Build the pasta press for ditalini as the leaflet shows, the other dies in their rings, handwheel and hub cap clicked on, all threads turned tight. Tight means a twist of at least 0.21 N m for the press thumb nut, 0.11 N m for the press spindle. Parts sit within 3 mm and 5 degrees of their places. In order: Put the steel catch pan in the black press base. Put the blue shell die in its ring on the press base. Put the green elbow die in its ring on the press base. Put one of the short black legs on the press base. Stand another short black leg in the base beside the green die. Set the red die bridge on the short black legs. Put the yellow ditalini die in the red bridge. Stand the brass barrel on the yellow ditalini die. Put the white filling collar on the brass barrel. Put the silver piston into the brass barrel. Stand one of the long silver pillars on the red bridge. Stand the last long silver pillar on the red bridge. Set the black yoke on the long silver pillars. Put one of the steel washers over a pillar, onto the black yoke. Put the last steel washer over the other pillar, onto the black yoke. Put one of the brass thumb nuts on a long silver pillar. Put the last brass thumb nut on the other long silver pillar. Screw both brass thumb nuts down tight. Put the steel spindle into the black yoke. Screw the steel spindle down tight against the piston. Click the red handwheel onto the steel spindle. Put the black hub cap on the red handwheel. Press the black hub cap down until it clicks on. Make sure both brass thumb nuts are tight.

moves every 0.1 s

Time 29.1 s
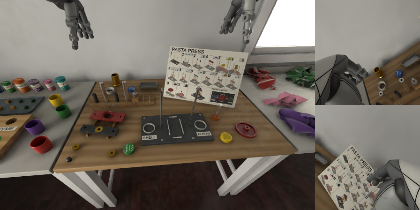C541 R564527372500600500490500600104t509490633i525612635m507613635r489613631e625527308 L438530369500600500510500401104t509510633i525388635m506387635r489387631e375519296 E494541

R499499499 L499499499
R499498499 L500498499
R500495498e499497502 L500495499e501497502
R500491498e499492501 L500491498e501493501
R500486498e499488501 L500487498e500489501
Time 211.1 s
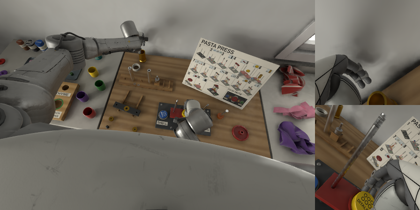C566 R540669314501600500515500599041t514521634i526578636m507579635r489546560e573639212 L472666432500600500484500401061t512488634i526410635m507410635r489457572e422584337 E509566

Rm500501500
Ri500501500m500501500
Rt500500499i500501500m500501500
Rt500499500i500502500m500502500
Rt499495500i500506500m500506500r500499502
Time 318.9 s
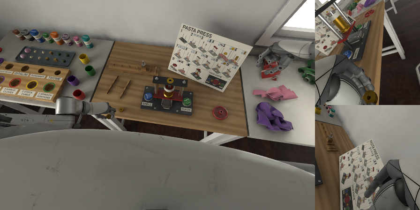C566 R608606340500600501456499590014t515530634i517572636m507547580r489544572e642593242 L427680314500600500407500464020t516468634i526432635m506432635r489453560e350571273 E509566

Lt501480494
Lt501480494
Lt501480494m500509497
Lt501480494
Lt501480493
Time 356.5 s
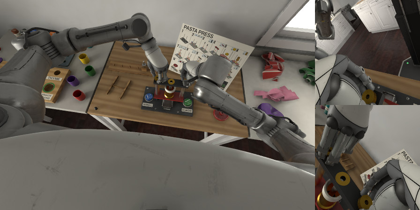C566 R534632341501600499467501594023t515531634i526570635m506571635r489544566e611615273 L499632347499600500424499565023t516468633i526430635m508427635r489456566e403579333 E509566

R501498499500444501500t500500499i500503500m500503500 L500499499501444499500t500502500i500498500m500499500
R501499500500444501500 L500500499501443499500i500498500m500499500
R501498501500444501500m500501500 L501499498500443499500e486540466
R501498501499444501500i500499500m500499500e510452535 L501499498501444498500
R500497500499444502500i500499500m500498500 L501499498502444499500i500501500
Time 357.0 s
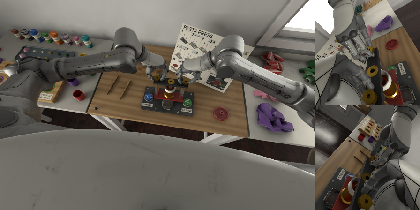C566 R535633341502600500402502520026t515531633i526572635m506574635r489544566e627589285 L499632347499600499405498469027t515470633i526427635m507426635r489456566e392595317 E509566

R500497499499444502500t500499501r500500501 L501498498502443499500t500501500m500501500r500500501
R500497500499443501500i500501500r500500505e471482542 L502498498502443499500t500500501m499503500r500500505
R499498500499443500500t500501501m501501500r500500505 L502498498501443500500t500499501i499503500m499504500
R498498500499456500500t500503500 L501498498501455500500t500498501i499498500m500504500r500500504
R499498499499478500500t500507498i499496499m500497499 L501498498502477500500t500500501i499498500m500501500
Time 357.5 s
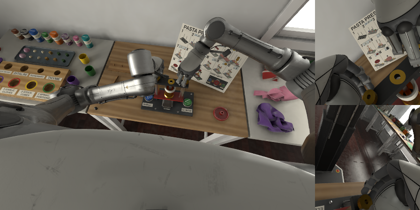C566 R535632342500600501428500431026t515531634i526573635m507573635r489544571e615579304 L499632347501600499472499404025t515470634i526429635m507429635r489456571e413618306 E509566

R499498498t502525491i498486496m499486495r500500498 Lt501482495i499507498m500507497r500500499
Rt499497501i500501501m500501501r500500501 Lt504464485i498518495m499516493r500500497
Rt501516496i499494499m500494498r500500499 Lt506456477i497522492m499521489
R499499499500512500500t504535485i498485495m500486494r500500497 L500498499500512500500t504463482i498517494m499519491r500500497
R500500499500534500500t506544477i497479492m499480490r500500497 L499498500500534500500t503470487i498515495m499517493r500500497
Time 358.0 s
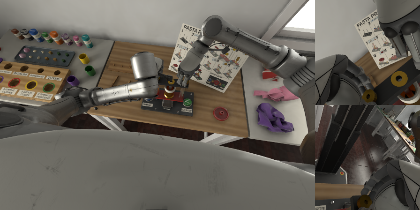C566 R534632342500600500427500432020t516534634i526570635m507570634r489544569e615579304 L500632346500600500471500404019t516466633i525431634m507431634r489456568e413618306 E509566

R500499498500550500500t504538481i497482493m499484492r500500497 L499498500500551500500t502471489i499514496m499516494r500500497
R499499497501556500500t504536484i497482494m499484494r500500497 L499498499500556500500t502471488i498513496m499515494r500500497
R499499498501556501500t503532486i498484494m500486494 L499499499499556499500t502473490i498511497m500514495r500499497
R499499498501556501500t502528489i498486496m501488496r500501497 L499499499499556499500t501478493i498509498m500511496r500499497
R498499498501556501500t501523492i498489497m501491497r500501497e501539464 L499499500499556499500t501481494i499507498m500509497r500499497
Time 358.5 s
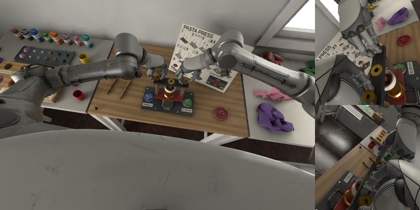C566 R535632341501600499402501522018t516535633i526570635m506569634r489544565e628587286 L499632347498600501404499471019t516467634i525432635m506431635r489455563e392594317 E509566

R498499499501556501500t501519494i498491498m501493498r500501497 L499499500499556499500t500484495m500508497
R498500499501557501500t500516495i498493498m500494498r500501497 L499499500499556499500t500486496i500506499m500507498r500499498e519462533
R498500499501557500500t500513496i499495498m500496498 L499499500498556499500t500486496m500508497
R499500500501557499500t500507498i499497499m500498499r500500499 L499499500498556500500t500493498i499503499m500504498
R499500500501557499500t500501500i500499500m500499500r500499502 L500499499499556500500t500499500i499500500m500501500r500501501
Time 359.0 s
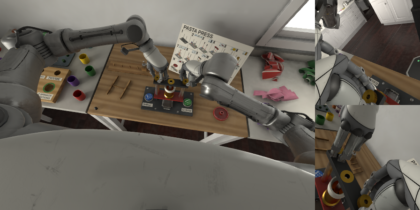C566 R534632341499600499469501595021t516533634i526570635m507570634r489545561e613613275 L499633347500600501426499567020t516468634i526431635m506430635r489454560e402576334 E509566

R499499499501532499500t500501500i500500501m500501500 L500498499499532500500t500501500m500499500
R499499499501488499500t500501500i500501500 L500498499499488501500i500499500
R499499499501456499500t500501500i500501500m500502500 L499499498500456501500t500500499m500499500
R500498498501446500500t500501499i500502499 L499499497501445500500t500501500i500499500
R501498499500444501500t500499499i500503500m500503500 L500499498501443499500t500502500i500499499m500500499
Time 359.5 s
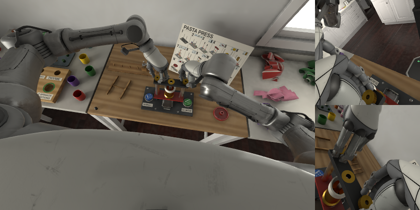C566 R534633341501600500448501586024t515531634i526572635m507572635r489544563e618608275 L499632347499600500413499549025t515469634i525429635m506428635r489455561e398576331 E509566

R502499500499444501500i500501500m500502500 L500499499500443499500i500499499m500500499e472527469
R502499501499444501500 L500500499500444498500
R501498501500444502500t500498500r500500502e508451534 L501500498501444498500
R500497500499444502500m500499500r500499505 L501499498502444499500i500501500
R500497500499444501500r500499506e480476540 L501498498501443500500t500501500r500500501
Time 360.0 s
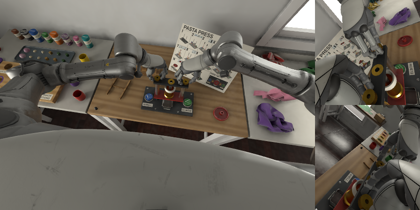C566 R535633341501600500400501499028t515529634i526573635m507574635r489544565e628582290 L499633347499600499413499450027t515471634i525428634m506427635r489455561e393597315 E509566

R500497500499444501500t500502501i500497501m500498501r500499506 L501498498501443499500t500498501i500500501m500502501r500501510
R499498500499444501500t500503501i500496501m500496501r500500504 L501499498502443500500t500497501i500502501m500503501
R499498499499468500500t501504500i500496500 L501499498502468500500i500498501m500504501
R499498499499512500500t500505499i499496499m500497499 L501498498501512501500t501488497i499505499m500506498r500500501
R500499498500544499500t501512497i499492498m500495498r500500498 L500499498500544501500t502477492i499511497m500510495r500500497
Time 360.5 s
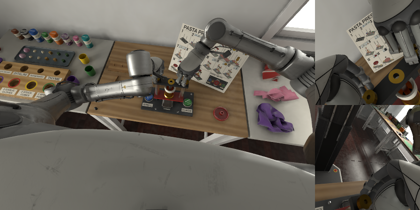C566 R534632341500600500417500445023t515531634i526570636m507570636r489543571e619577301 L499633346500600500455500411023t515469635i525428635m506431635r489456571e406612309 E509566

R501499497500555500500t502518494i498490496m500492496r500500497 L499498498500554500500t502477492
R500499497500556501500t501517495i498490497r500500497 L500498499500556499500t502478492i499511497m500511496r500500497
R500499498501556501500t501517495m500493497r500500497 L500498499500557499500t501480493r500500497
R500499497501556500500t501518494i498489497m500492497r500500497e503539465 L500497499499556499500t501480493m500511496r500500497
R499498497501556501500t501519494r500500497 L499498499499556499500t501481494m500510496r500500497e506448534
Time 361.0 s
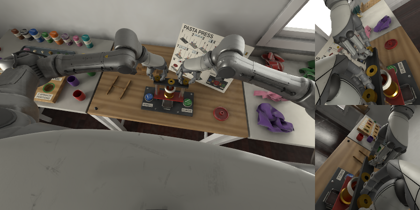C566 R535633341501600499409502541020t516533634i526569636m507569635r489544567e629588283 L499633347498600501400498491019t516466634i526430635m507431635r490456566e390584322 E509566

R499499498501557501500t501518495r500501497 L499498499499556499500t501482494i499510497m500509496r500499497
R498499498502557500500t501518495r500501497 L500497498499556499500t501484495i499509498m500508497r500499497
R498498498501557499500t500509498i499494499m500496499r500500499 L500497498498556500500t500492498i499505499m500504499r500500499
R498499499501557499500t500500499i499500500m500501500r500499502 L499498498498556500500t500499500i499500500m500501500r500501502
R498499499501532499500t500500499i500501500 L499497498499531500500t500500499i500499500m500499500
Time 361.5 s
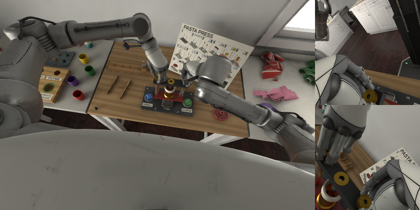C566 R534632341499600499489501599022t515531634i526569636m507569635r489544564e609615276 L499633347501600500442500581021t516467634i526429635m507431635r490456563e407572337 E509566

R498498498501488499500t500500499m500501500 L499498498500487501500t500500499i500499500
R499498498501456499500t500501500i500502500m500501500 L499499498501456501500i500499500m500499500
R500498498500445500500i500502500m500502500 L499499498501445500500t500500501i500498500m500499499
R501499499500444501500t500499500i500502500m500502500 L500499499500443499500t500501500m500499499
R501499500500444501500t500499500 L500499499500443498500i500499500e471526470
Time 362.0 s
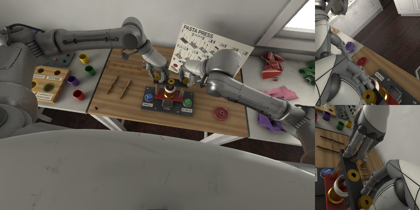C566 R534633341501600500432501573026t515530634i525572636m507572635r489543566e625599278 L499633347498600500405498530026t515469634i526427635m507427635r490457565e394574330 E509566

R501498500499444501500 L500499498501443498500i500501500
R501498501499444501500 L501498497501444498500
R501498501499444502500e492462538 L501498498502443498500
R500497500499444502500 L501498498502443499500m500501500
R499497499499444501500t500502500i500496499m500497500r500500506 L502498498502443499500t500499501m500499501r500500506
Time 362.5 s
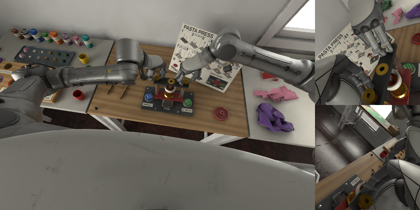C566 R535633341501600501402501479027t515529634i526573636m507573635r489543566e626576295 L499633347499600499425499433026t515470634i526427636m507427635r490457565e395599315 E509566

R499497499499444500500t500504500m499498500r500500505 L502497499502443500500t500497500i499503500m500501500
R499498499499456500500t502519495i499488497m499491497r500501502 L501498499501455500500t502480494i499511497m500509497r500500503
R499498500499478500500t504534486i497482494m499483493r500500497 L501497498501477500500t504464484i497520493m499518492r500499497
R499498499499493500500t504536484i497481493m499483492r500500497 Lt504464484i497520493m499517493r500500497
Rt504534485m499483492r500500497 Lt504466485i497520493r500500497
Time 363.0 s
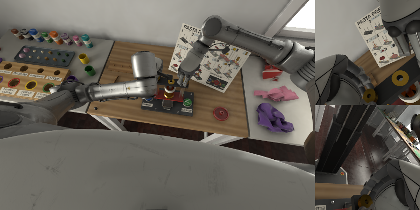C566 R535632341500600500432500427019t516534633i525569635m506570635r489543568e615573307 L499632346500600499478499403018t516465633i525429635m506432633r489456567e412614311 E509566

Rt503531487i498482494m500483493r500500497 L501497499t503467486m500513495r500500497
R498498498500513499500t502527489i498485495m500486494r500500497 L501498499501512499500t503471488i498518494m500511496
R498499498500535499500t502523491i498487496m500488495r500501497 L501498499501534499500t502475491i498514496m500508497r500499497
R499499498501550500500t501519493i498491497m500491496r500501497 L501498499500550500500t501480493i498512497m500506498r500499497
R500499499501555501500t501516495i498493498m500493498r500501497 L500498498500556499500t501484495i499510498m500504499e453448516
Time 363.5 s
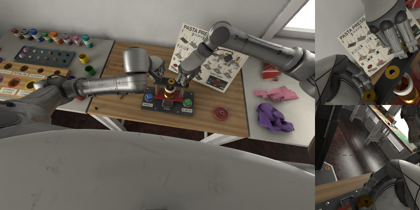C566 R535632341501600500407501462019t516533634i526567635m507570634r489544563e623575299 L499632347498600500439499421019t516466634i526430635m507432634r489455563e400605313 E509566

R500499499501556501500t500514496i498494498m500494498 L500498498500556499500t500487496i499508498m500503499r500499498
R500499499501555501500t500513496r500501498 L500499498499555499500t500489497i499508498m500503499
R500499499501555501500t500513496e504540466 L500499498499555499500t500491498m500503499r499499498
R500499499501556501500t501516495i499492498m500493497r500502499 L499499499499555499500t500490498r499499499e509448532
R500499499501556500500t501520493i499490497m499491496 L499499499499555500500t500488497
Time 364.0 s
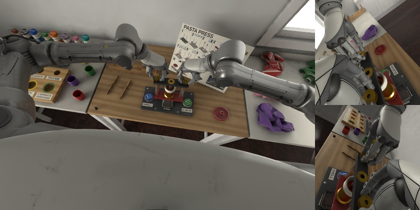C566 R534632341500600499420500559020t516533633i526568635m507570635r489546560e629591280 L499633347500600501401499512020t516467634i526429636m506431635r489454560e391575327 E509566

R499499500501556499500t501523492i498489496m499489496 L499499498499556500500t500489497
R499499500501557499500t500511497i499494498m500494498 L500499498499557501500t500495498i499504499m500502499
R499499500501557499500t500499500i499500500m501500500r500499500 L499499498499556501500t500501500i500501500m500501500
R500499500501532499500i500501500m500501500 L499498498i500499500m500499500
R500499499500487498500t500499500i500502500m500501500 L499499498499487501500t500501500
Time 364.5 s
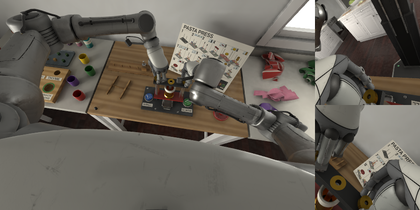C566 R534632341498600500497500600023t515530634i526568635m507571635r489546560e609614277 L499632347501600501448500585023t515468634i526428636m506430635r488454560e409568339 E509566

R500500498500456498500i500502500m500502500 L499499497500455501500i500499500m500499500
R501499498500445499500t500500499i500502500 L499499497500445500500t500501500i500499500m500499500
R502499499500443500500 L499500498500444499500t500502500i500497500m500498500
R502499500499443500500 L500500499501443499500i500498500m500498499
R501499501499444501500 L500499498501443498500e480543468
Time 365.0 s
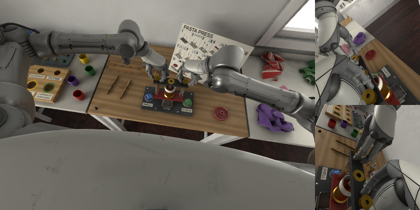C566 R534633341501600500418501557026t515530633i526571635m507573635r489546560e629590282 L499633347498600500400498509028t515470634i526426636m506427635r488454560e391573329 E509566

R501499501499444501500t500500501i500501500r500500501 L501498497501444498500r500501501
R501498501499444501500r500499502 L501498497501443498500t500501500m500501501r500502505
R500497500499444501500i500501500 L502498498502443499500i500501500r500501506
R500497500499443501500m500497500r500498510 L502498498502443499500t500497500i500506499r501502509
R500497500499442501500m500498500r500498510 L502498498502443499500t501496500m500504500
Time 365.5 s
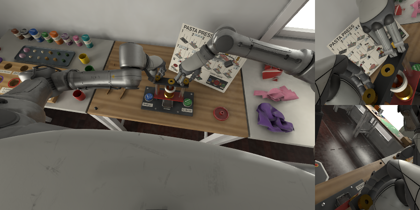C566 R535633342501600501408501460026t515530634i526572635m507572635r489544564e624571300 L499633347500600499441499419027t515471634i526427636m506427635r489456567e399602315 E509566

R499497499499467500500t501512497i499495499m499495498r500499506 L501498498502468500500t500494499i499504499m500503499
R499498498499512500500t503529490i498486496m499487494r500501499 L501498498502512500500t502481494i498510497m500510496r500500499
R500499498499544499500t505541481i497479493m499480491r500500497 L500498498501543500500t503469487i497516494m500515493r500500497
R500499497500554500500t503533485i497482494m499485494r500500497 L499497498501554500500t504467486i498516495m500514494r500500497
R500499497500556500500t504535483i497481493m499485493r500500497 L499497499500556499500t503468486i498516494m500515493r500500497
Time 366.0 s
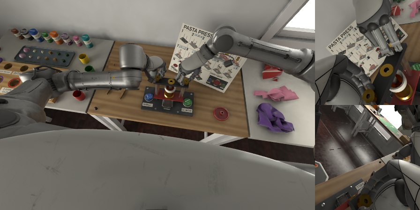C566 R535632342501600500402501482018t516535633i526570635m506568634r489544568e627572296 L499633346498600500424499435019t516466633i526431635m507430634r489457568e394597317 E509566

R499499497500556501500t504536482i497480493m500485493r500500497e518526464 L500497499499557499500t503470487r500500497
R498499498501556501500t503533485i497481494m501486494r500500497 L500497499499556499500t502473489i497515495m499514494r500500497
R498499498501556501500t502530487i497484495m501488495r500501497 L499498499499555499500t502477491i497512496m499512495r500499497
R498499498501556501500t502526489i497486495m500490496r500501497 L499498499499555499500t501479493i497510497m500510497r500499497
R498499499501556500500t501521492i498489496m500492497r500501497 L500497499499556499500t501482494i498510497m501509497r500499497
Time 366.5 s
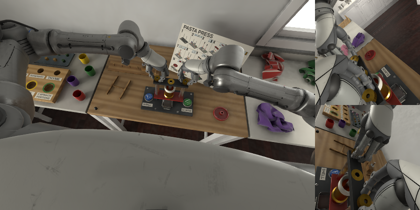C566 R534632341500600499433501575019t516535633i526571635m507569634r489545563e628593280 L499633347499600501405498532019t516466633i526431635m506430634r489456563e393568332 E509566

R498499499501556499500t500511497i499494499m500496499r500500499 L500497499499556499500t500491497i499505498m500505498r500500499
R497499500501556499500t500501500i500499500m500499500r500499502 L500497499499556500500t500499500i501500500m499501500r500501502
R498499499t500501500i500501500m500501500 L500497498499532500500t500500499m499500500
R499499499501488498500t500501500 L500498498499487500500i500499500m500500499
R499500498500456498500t500501499i500502500m500501500 L499499498500455501500t500499499m500499499
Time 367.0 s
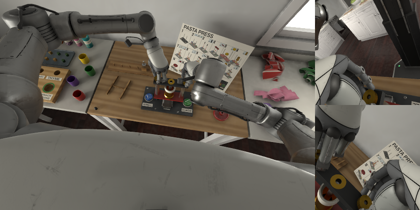C566 R534632341500600500486500599023t515531634i526571635m507570634r489544564e614609279 L499633347500600500438500579022t516468633i527430635m505429635r489457564e406565339 E509566

R499499498500445499500m500501500 L498499498501445500500t500499500i500499500
R501499499500444500500t500500499i500502500m500502499 L499499498501444499500t500501500i500499500m500498500
R502499501499445501500i500501500 L500499498500445499500i500499500
R501499501499445501500i500499500 L501499498500446498500
R501499501499445501500t499498501i500501500m500503501r500500508 L501499497501445498500
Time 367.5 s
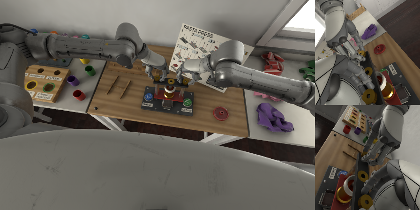C566 R534633341502600500409501541026t515531633i526573635m507573634r489544564e631581286 L499633347498600499400498491026t515469633i527427635m506427634r489457564e389573327 E509566

R501498501499444501500t500504500i499498500m500499501r500500506 L501499497502443498500m500501500
R500497501499444501500t501511498i499495499m500496500r500501502 L501498498502443499500t500502500r500500502
R499496500499444501500t502522493i499489497m500489497r500500497 L502498498502443499500t500501501i499502500m501501501r500500507
R499497499499443501500t504535484i498481494m499483493r500500497 L502498498502443499500t500499501i499500500m501503501
R498497499498453500500t506544476i497477491m499478490r500500497 L502498498502454500500m501504500
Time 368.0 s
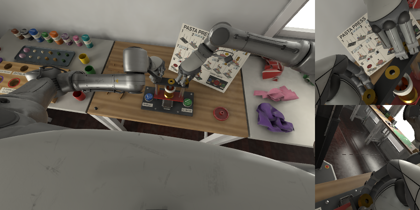C566 R535633342500600501418501443019t516535633i526570635m506571634r489544567e620567304 L499633347500600499457499410026t515470634i526428635m506428635r489457570e402603316 E509566

R498496498498475500500t505542477m500480490r500500497 L501498498501476500500t500499500m501501500
Rt505541479i496478492m500480491r500501497 Lt501489497i499506499m500504498r500500499
Rt504537482i497480493m500481492r500501497 Lt503472490i498515496m499512494r500500497
Rt503533484i497483494m500484493r500501497 L500498497501500500500t505459481i497521493m499519491
R498497498500510500500t502527489i498487496m501488495 L500498499501510500500t505461481m499520491r500500497
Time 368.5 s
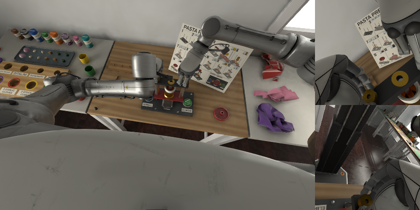C566 R535633341500600500431500427018t516535633i526569635m506569634r489545562e615567308 L499633346500600500477500403019t516466633i525431635m506431634r489457569e409608315 E509566

R499498498500531500500t501520493i498491498m501492497r500501498 L500498499501532500500t504462482i498520493r500500497
R499498497500548500500t500516495i498493498m500494498 L500498499500549500500t504465484i498518493m500518492r500500497
R499498498500555500500t500512496i499494498m500495498r500501499 L500498499500555500500t503469487i498516495m500515494r500500497e456447513
R500499498501556500500t500511497i499495499m500496499 L500498499500556499500t502474490i497513496m500512495r500499497
R500499498501556501500t500514496m500495498e521523464 L500498498499556499500t501480493i498510497m500509496r500499497
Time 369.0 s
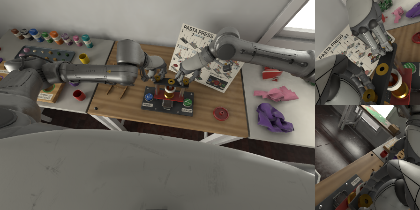C566 R535633341502600500400502500020t516534633i526570635m507570635r489546560e630569294 L499633347499600501413499450018t516466633i526431635m506432635r489456564e391587321 E509566

R499498498501556502500t501519494i498491498m500492497 L500499498499556499500t500484495i498508497m501507497r500499497
R499498498501555501500t501521493i498490497m500491496 L499499499499554499500t500487496i499507498m501506498e512442531
R498498499502554500500t502522493i498489497m500490497 L499499499499553500500t500488497r500499498
R498499499502555500500t501520494i498490497 L499499499499554500500t500484495i498508498m500508497r500498499
R498499500501556500500t501512496i499494498m500494498 L499498498499555500500t500490497i499505498m500505498r500499500
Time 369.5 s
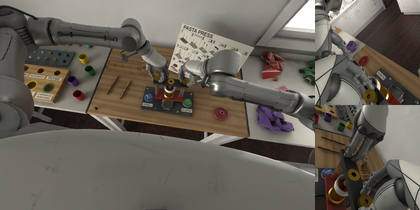C566 R534633341500600499447500585019t516534634i526569635m507570635r489546560e626595280 L499633347500600501412499547020t516467634i526430635m507431635r489454560e397562336 E509566

R498499500500556499500t500502499i500499500m500499499 L499498498499556501500t500498500i500501500m500501500r500501501
R499498500501539499500t500500499i500501500m500501500 L499498498499540501500t500501500i500499500m500499500
R499498499501497499500i500502500 L499498498499497501500
R499499498500461498500t500501500m500502500 L499499498500461501500i500499500
R500499498500448498500i500502500m500502500e545451502 L498499498501447500500t500501500i500499500m500499500
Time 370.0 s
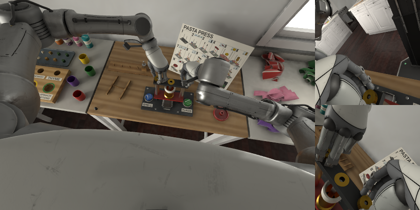C566 R534633341500600500471500596024t515531634i527571635m507571635r489546560e620603280 L499633347499600500427499569024t515469634i526429635m507429635r489455561e404562338 E509566

R501500499500446499500t500500499i500502500m500503500 L498500498501446499500i500499500
R502500501499447500500t500500499m500502500 L500500498500447499500e466527473
R502499502499448501500 L501499498500448498500m500500499
R502499501499448501500m500499499 L500499498501447498500i500501500m500501499e485556468
R502499501499447501500e492452535 L500498497501447498500
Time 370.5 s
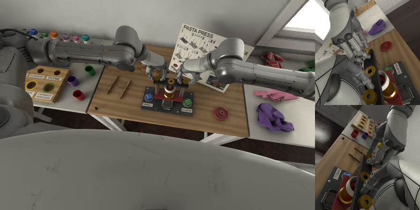C566 R534633341501600500405501530027t515530633i527573635m507574635r489546560e632573289 L499633347498600499402498480026t515470634i526428635m507428635r489455561e389576325 E509566

R501498501499446500500m500498500 L501498497501445499500t500501500r500501504
R499497500499444501500t500498501i499499500m500500501r500497511 L501499498502443499500t500500501m500500501r500501510
R499497499498443501500t500501501i499500500m500497501 L501499499502443499500t500501500i499500500m500499500
R499497499498448501500i499500500m500501500 L501498499502448500500t501489498i499505499m500504499r500500504
R499497499499484500500t500501500m500499500 L501498499502485500500t503472490i498514496m500513495r500499498
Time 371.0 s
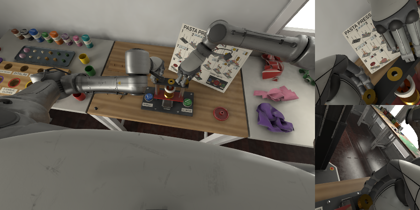C566 R535633342500600501422500438025t515531634i526573635m507572635r489543571e619565307 L499633347500600499464499407025t515469634i525429635m507427635r489456571e404605316 E509566

R499498498499527499500t501509498i499494499m500495498r500500499 L501498498501527500500t505458480i497522492m499520491r500500497e475475506
R500499497500550499500t502526491i498485496m499486495r500500497 L499498498501550500500t506455477i497522492m499520491r500500497
R500500498500555500500t505541480i497478492m499479490 L499498499501556499500t505459480i497520493m499519492r500500497
R500499497500555501500t505542479i497478492r500500497e526522463 L499497500500556499500t504463482i497519493m499518492r500500497
R499499497501554502500t504538482i498479492m499483492r500500497e516542461 L499498500499554499500t503467486i497516495m499515494r500500497
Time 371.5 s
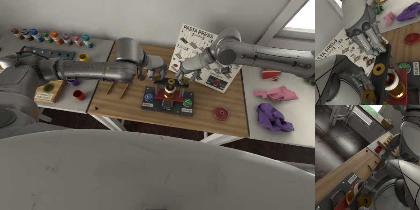C566 R535633342502600499400502510018t516534633i525570635m506568634r489543568e631568294 L499633346499600500409499459018t516465633i526432635m506430634r489456566e390584322 E509566

R499499497501553501500t504534485i498481494m499485494r500500497 L499498500499552499500t502475491i498512496m500511496r500499497
R498499497501551501500t503530487i498484495m500487495r500500497 L499498500499551499500t501481493i499509497m501508497r500499497
R497499498501552500500t502524491i497487496m501490496r500501497 L499498501499551499500t500486496i499507498m501506498r500499497e528465528
R497499498501555500500t501518494i498490497m501493497 L500498500499553499500t500489497i499505499m500505499
R497499499501556500500t500509498i499495499m500496499r500500499 L500498499499556499500t500495499i499503499m500503499r500499500
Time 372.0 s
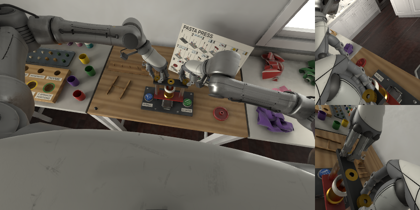C566 R534633341500600499452500588019t516533634i525570635m507569635r489544563e625595281 L499633347500600501414499552020t516467634i526431635m506429635r489455561e398561336 E509566

R497499499501556499500t500501500i501500500m499499500r500499502 L500498499500557500500t500499500i500501500m500501500r500500502
R498499499500528499500t500501500m499500500 L500498499500528500500t500499500i500500499m500500499
R498500499500483498500t500501499i500501500m499501499 L501498499499483501500t500499500i500499500m500499500
R500500499500454498500i500502500 L500499498500454501500t500500499m500499500e466496486
R501499498500446499500t500501499i500503500m500502500 L499499498501447500500i500499500m500498500
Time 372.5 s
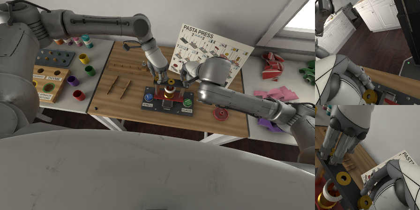C566 R534633341501600500465500594024t515530634i526571635m506570634r489543565e622600280 L499633347499600500423499564024t515469634i526429635m506428635r489455563e402561338 E509566

R501499499500447500500t500499499i500503500m500503500 L499500498500447499500t500502499i500498500m500497500e465508479
R501499500500448501500i500501500 L500500497500448499500t500502500e469543469
R501499501499448501500t500499500 L500499497501448498500m500499500e477564463
R501499501499447501500m500499500 L500499498501447498500t500501500m500501500r500501501
R501499501499447500500t500499501m501500501r500500503 L500499498501446499500t500502500i500501500m500502500r500501504
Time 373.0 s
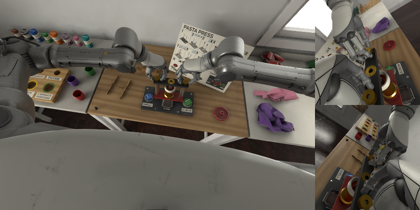C566 R534633341501600501403501524027t515530633i526573635m506573634r489543565e632571290 L499633347499600499404499474028t515470633i526427635m506426635r489455563e389581323 E509566

R501498501499446500500r500500505e477474537 L501499499502445499500r500501506
R500497499498444501500t500500501i499498500m501500501r500500506 L502498499502443499500t500500501i500499500r500501507
R499497499498443501500t501504500i499496500m500496500 L502498499502443500500t500497501i500499500m501504501
R498497499499449501500t500501500i500499500m500499500 L501498498501450500500
R498498499499470500500t501514496i499493498m500493497r500501499 L501498498501471500500t500499500i500501500m501500500
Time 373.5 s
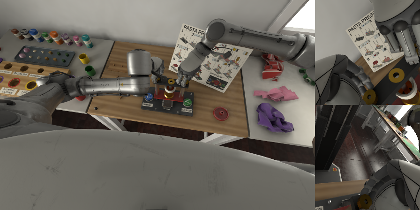C566 R535633342499600501426500433024t515531634i526571636m507571636r489543571e618565308 L499633347501600499469499405025t515470634i526426635m507430636r490457571e406608314 E509566

R499498498t503527490i498487495m500487494r500500497 L501498498501490501500t501485496i499509498m499506497r500500498
R500498497499498499500t504535485i498482494m499483492r500500497 Lt503471490i498516496m499513494r500500497
Rt504536483i498482493m499483492r500500497 Lt503471489r500500497
Rt504537484i497481494m499483493r500500497 L500499499501500500500t503471489i498513496m500512495r500500497
Rt504535485i497482494r500500497 Lt503471488i498513496r500500497
